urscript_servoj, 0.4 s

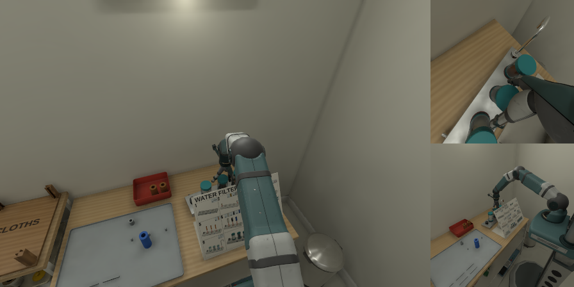R joints 11 62 70 47 79, 668 -84 137, 1 60 -80, -1 -80 -60, 96, tips 11 20 128, 25 133 108, 4 145 110. Torso joints 756. Base. Camera 21 146 940, 74 -25 -62, -32 -95 0
servoj([0.1965, 1.0874, 1.2287, 0.8244, 1.3815])
rq_move(0)
set_thumb([0.011, 0.020, 0.128])
set_index([0.025, 0.133, 0.108])
set_middle([0.004, 0.145, 0.110])
set_torso([0.756])
set_base([0.000, 0.000, 0.0000])

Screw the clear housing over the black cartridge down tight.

servoj([0.2100, 1.1175, 1.1667, 0.8568, 0.3950])
set_index([0.025, 0.136, 0.106])
set_base([0.000, 0.000, -0.0005])
